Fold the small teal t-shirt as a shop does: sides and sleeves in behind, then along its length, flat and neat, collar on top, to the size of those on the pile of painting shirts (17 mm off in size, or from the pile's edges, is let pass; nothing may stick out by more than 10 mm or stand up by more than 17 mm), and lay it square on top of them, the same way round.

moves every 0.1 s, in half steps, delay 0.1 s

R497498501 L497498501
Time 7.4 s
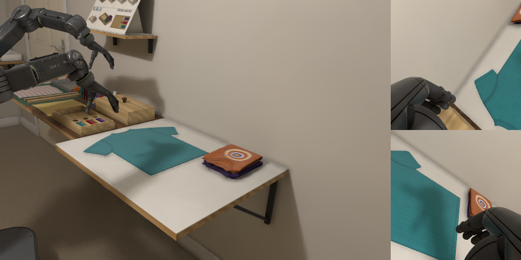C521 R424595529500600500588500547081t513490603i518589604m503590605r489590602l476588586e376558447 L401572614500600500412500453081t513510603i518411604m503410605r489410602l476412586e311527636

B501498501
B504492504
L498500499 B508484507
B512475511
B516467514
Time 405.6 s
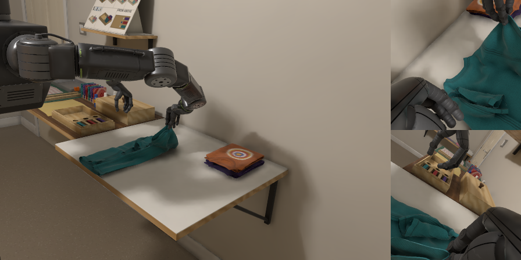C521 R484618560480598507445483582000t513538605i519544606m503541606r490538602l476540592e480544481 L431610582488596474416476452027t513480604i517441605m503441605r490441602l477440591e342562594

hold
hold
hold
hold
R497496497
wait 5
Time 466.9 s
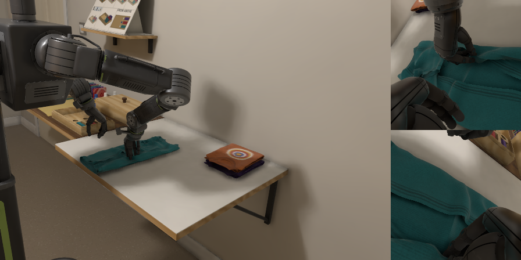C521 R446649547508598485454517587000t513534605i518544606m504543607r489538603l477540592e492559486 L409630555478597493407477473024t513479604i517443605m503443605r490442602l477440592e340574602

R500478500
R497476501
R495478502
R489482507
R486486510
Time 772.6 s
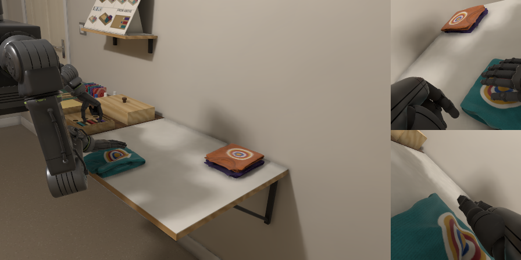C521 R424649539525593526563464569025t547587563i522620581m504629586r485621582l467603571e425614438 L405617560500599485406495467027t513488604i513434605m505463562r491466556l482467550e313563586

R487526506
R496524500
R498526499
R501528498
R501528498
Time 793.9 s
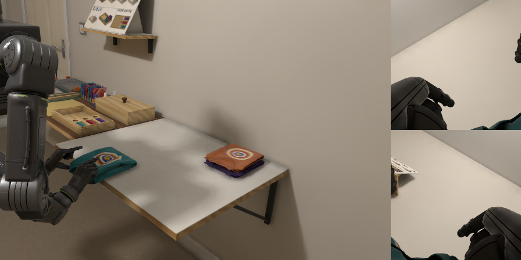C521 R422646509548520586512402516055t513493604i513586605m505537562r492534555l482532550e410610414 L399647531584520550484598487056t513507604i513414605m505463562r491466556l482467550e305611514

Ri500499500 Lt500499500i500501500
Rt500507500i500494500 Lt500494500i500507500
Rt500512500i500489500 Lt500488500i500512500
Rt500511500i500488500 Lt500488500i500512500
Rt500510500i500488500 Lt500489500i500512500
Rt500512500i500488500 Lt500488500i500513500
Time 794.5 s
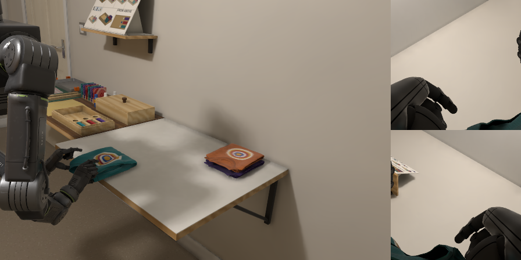C521 R422646509547520586512402516037t513505605i513573605m505537562r492534555l482532550e410610414 L399647531584520550484598487037t513495605i513428605m505463562r491466556l482467550e305611514

Rt500511500i500488500 Lt500488500i500512500
Rt500509500i500495500 Lt500490500i500505500
Rt500507500i500495500 Lt500493500i500505500
Rt500501499i500495499 Lt500498499i500507499r500500499
Rt500508498i501487498m500500498r500500499l500501499 Lt500499500i500502500r500501500
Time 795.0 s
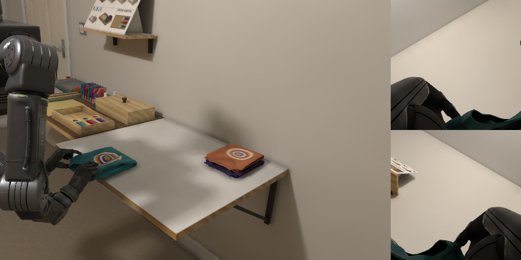C521 R422646509547520586512402516017t513519605i513560605m505537562r492534555l482532550e410610414 L399647531584520550484598487016t513480605i513441605m505463562r491466556l482467550e305611514

Rt500502500i500499500m499500500r500500501l500501500 Lt500495499i500504499r500500499
Rt500509499i500494499m500500499r500500499l500500499 Lt501488498i501509498m500500498r500500498l500500498
Rt499499501i499505501m500500501r500500501l500500501 Lt499500500i500499500m500500501r500499500l500501500
Lt499504501m500500501r500500501l500500501
Li499494501l500500501
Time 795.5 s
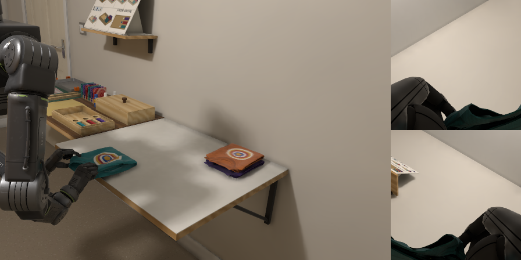C521 R422646509547520586512402516010t513523604i513555605m505537562r492534555l482533550e410610414 L399647531584520550484598487008t513475604i513447604m505463562r492466555l482467549e305611514

hold
hold
hold
hold
hold
hold
hold
L500498500
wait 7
L502500501
R501500503 L501500503
R503500503 L503500503
R505500504 L503500503
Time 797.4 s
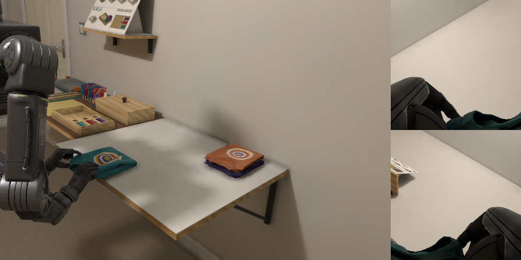C521 R422646509547520586512402516013t512521605i513557605m505537562r492534556l482533550e410610414 L399646531584520550484598487014t512479605i513443605m505463562r492466556l482467550e305611514

R505500504 L505500504
R505500504 L505500504
R504500506 L505500504
L505500504
R503500503 L503500503
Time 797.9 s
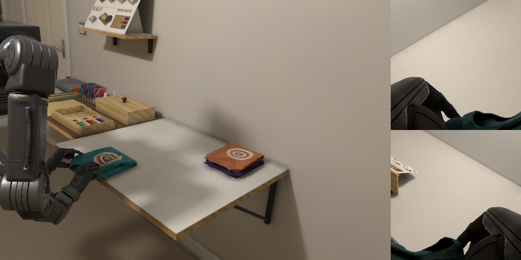C521 R423647510547520586512402516013t512521605i513557605m505537562r492534556l482533550e410611415 L400647532584520550484598487014t512479605i513443605m505463562r492466556l482467550e305611515

hold
hold
R500500500
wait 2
L501500503
R501500503 L503500503
R503500503 L505500504
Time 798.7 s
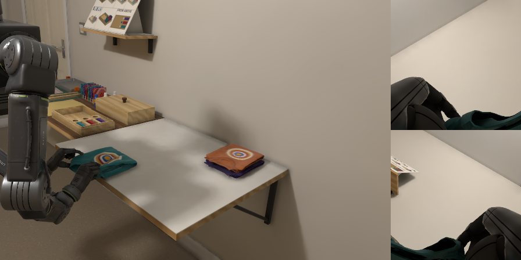C521 R423647510547520586512402516013t512521605i513557605m505537562r492534556l482533550e411611415 L400647532584520550484598487014t512479605i513443605m505463562r492466556l482467550e305611515

R505500504 L504500506
R505500504 L504500506
R503500503 L504500506
hold
hold
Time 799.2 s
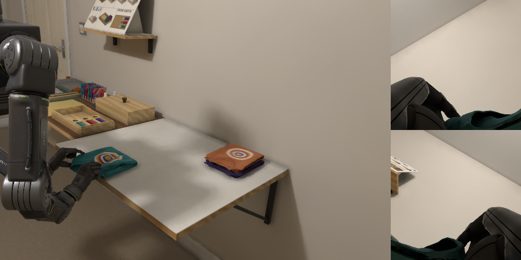C521 R424647511547520586512402516013t512521605i513557605m505537562r492534556l482533550e411611416 L401647533584520550484598487014t512479605i513443605m505463562r492466556l482467550e306611516

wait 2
R500500500t500507500i500495500 Lt501493500i500504501
L500502500
Rt500507500i500495500 Lt500494500i500505500
Rt500506500i501494500 Lt500494500i501507500
Rt500506500i501494500 Lt500495500i501507500
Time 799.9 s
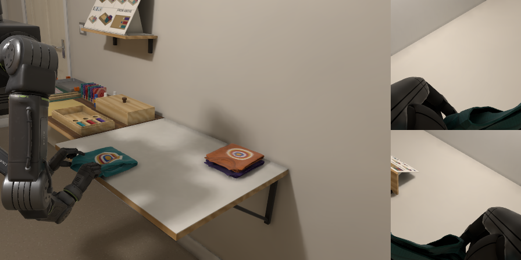C521 R424647511547520586512402516005t513527605i513553606m505537562r492534556l482533550e411611416 L401647534584520550484598487006t513473605i513446606m505463562r492466556l482467550e306611516

R500500500t500507500i501494500 Lt500494500i501507500
Rt500508499i501493499 Lt500494499i501508499
Rt500510499i501491499 Lt500493499i501508498
Rt500506498i501493498 Lt500492499i501509498
Rt501517494i502485495m500500499r500500499l500500499 Lt500490497i501510497
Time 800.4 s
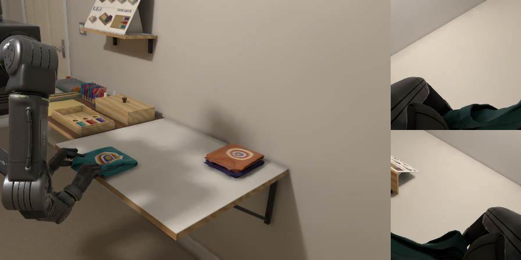C521 R424647511547520586512402516000t513530606i513550607m505537562r492534556l482533550e411611416 L401647534584520550484598487000t513470606i514453606m505463562r492466556l482467550e306611516

Rt503529489i505473489m500500497r500500497l500500498 Lt501480492i503521492m500500498r500500498l500500498
Rt504536484i507467483l501500498 Lt503470486i506529485m500500497l501500498
Rm500500497r500500497l501500498 Lt503467484i506530483r500500497l501500498
R500502500m500500497l501500498 Lm500500497l501500498
Rt504535484r500500498l500500498 Lr500500498
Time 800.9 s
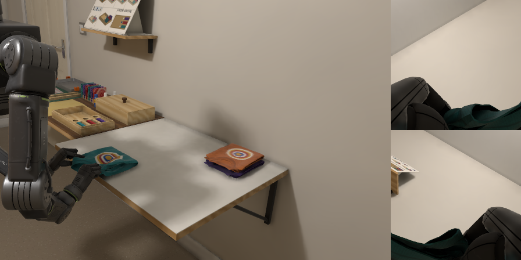C521 R424647511547520586512402516000t512532606i513548607m505537560r492534553l483533548e411611416 L401647534584520550484598487000t513470606i514456606m505463560r492466553l482467548e306611516

Rm500500497r500500498l500500498 L500502500m500500497r500500498l500500498
R500502500r500500498l500500498 Lr500500498l500500498
R500502500m500500498r500500498 Lm500500497r500500498
R500502500t504535484m500500498r500500498l500501498 L500502500r500500498l500499498
R500502500m500500498r500501498 L500502500m500500498r500500498
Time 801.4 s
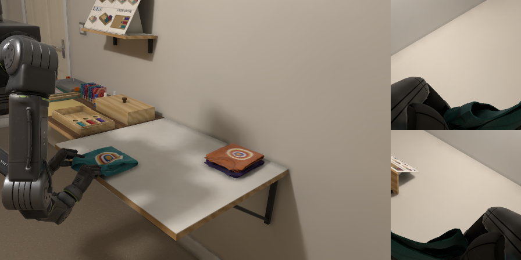C521 R424647511547520586513402516000t512532606i513548607m505538556r492533550l482533545e411611416 L402647534584520550484598487000t513469606i514455606m505463556r492466550l482467545e307611516

Rm500500498 Lm500499498r500499498
Rm500500498l500501499 Ll500499499
Rr499501499
Lr500499499
hold
Rr500501499
Lr499499499
Rr500501500
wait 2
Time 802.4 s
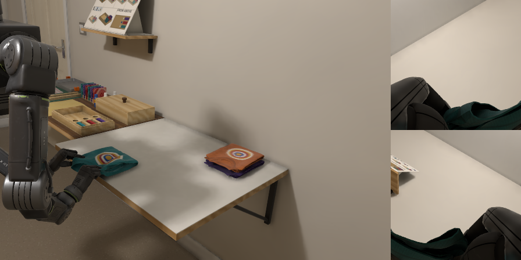C521 R424648511547520586513402516000t512532606i513548607m505538553r492536547l482535543e411611416 L402648534584520550484598487000t513469606i514455606m505462553r491464547l482465543e307611516

hold
Le501500515
Le503500527
R500498500497500501500 L500498500499500502500
R500492500 L500494500
R500488500495498502500 L500488500499502504500
R500484500495498502500 L500484500496502505500
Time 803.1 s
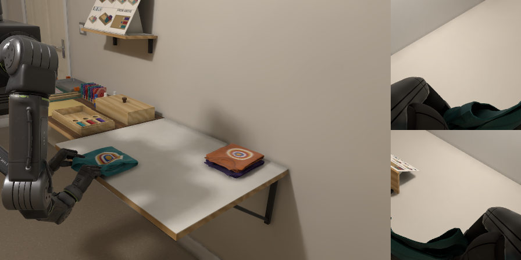C521 R424647511547521585513402517000t512532606i513548607m505538553r492536547l482535543e411611416 L402647534584521550484598487000t513469606i514455606m505462553r491464547l482465543e307611519

R500482500494498504500 L502480501495502507500
R501480503494500504500 L502480501495500507500
R501478503494500504500 L502478501495500507500
R501476503493498506500 L501476503495500507500
R502474501493498506500e513488477 L501476503493502506500
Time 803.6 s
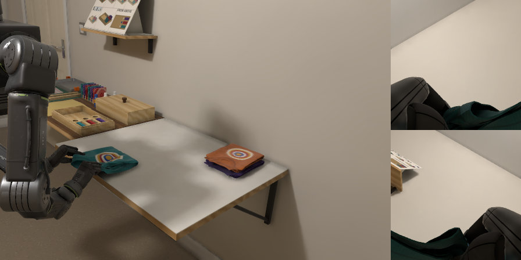C521 R424644511546526585515403521000t512532606i513548607m505538553r492536547l482535543e412610412 L402644534583526549480597484000t513469606i514455606m505462553r491464547l482465543e303610520

R504474501493498506500e517488477 L501474503493502506500
R503472503492500505500e517488478 L503474503493502508500
R503472503491500507500 L503472503493500508500
R505470504491500507500 L504470506492500510500
R505470504491498507500 L504468506492502510500
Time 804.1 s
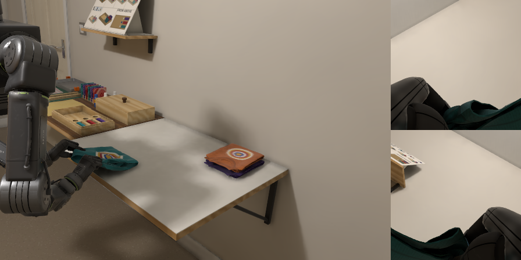C521 R425639512544532584519405526000t512532606i513548607m505538553r492536547l482535543e414607407 L402639534582532547475595480000t513469606i514455606m505462553r491464547l482465543e298608520

R506470507489498507500 L506468507492502510500
R508468507488498508500 L506468507492502510500
R507468509488498508500 L507468509491502512500
R509466510488498508500 L509468510491502512500
R511466511488498508500 L511468511491502514500
